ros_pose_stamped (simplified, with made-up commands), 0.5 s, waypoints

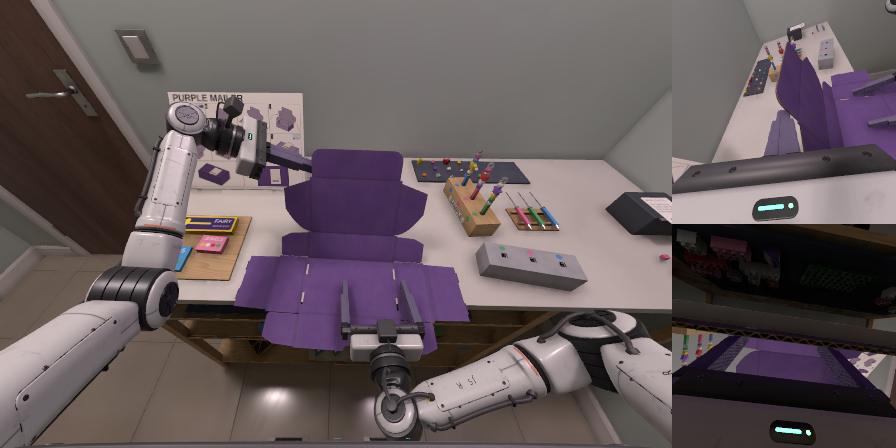R 422 -91 797, 96 0 -28, 0 100 0, 128. L 629 56 993, 21 -84 -50, -97 -13 -19, 0. Base. Head 0 48. Camera 148 1 1327, 67 0 -74, 0 -100 0
right_pose: {position: {x: 0.4216, y: -0.0910, z: 0.7975}, orientation: {x: -0.001, y: 0.799, z: 0.002, w: 0.601}}
right_gripper: {position: 0.1280}
left_pose: {position: {x: 0.6289, y: 0.0558, z: 0.9931}, orientation: {x: 0.618, y: -0.605, z: 0.428, w: 0.263}}
left_gripper: {position: 0.0000}
base: {forward: 0.0000, left: 0.0000, turn_left: 0.000}
head: {pan: 0.001, tilt: 0.839}

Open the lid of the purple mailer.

right_pose: {position: {x: 0.4199, y: -0.0922, z: 0.7890}, orientation: {x: -0.001, y: 0.809, z: 0.003, w: 0.588}}
left_pose: {position: {x: 0.5500, y: 0.0550, z: 1.0118}, orientation: {x: 0.479, y: -0.726, z: 0.403, w: 0.285}}
left_gripper: {position: 0.0002}
head: {pan: -0.001, tilt: 0.838}
